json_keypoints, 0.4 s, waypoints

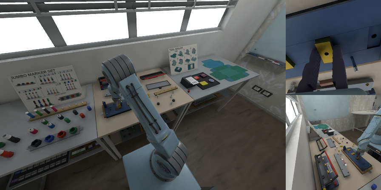R 543 148 39, 5 8 -100, 0 100 8, 21. Head -23 46. Camera 14 153 669, 64 -28 -72, -40 -92 0
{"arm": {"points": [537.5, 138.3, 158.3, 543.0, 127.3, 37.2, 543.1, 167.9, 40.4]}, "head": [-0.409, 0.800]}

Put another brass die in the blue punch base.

{"arm": {"points": [542.5, 147.5, 154.8, 543.0, 129.7, 34.8, 543.1, 165.5, 34.8]}, "head": [-0.408, 0.800]}
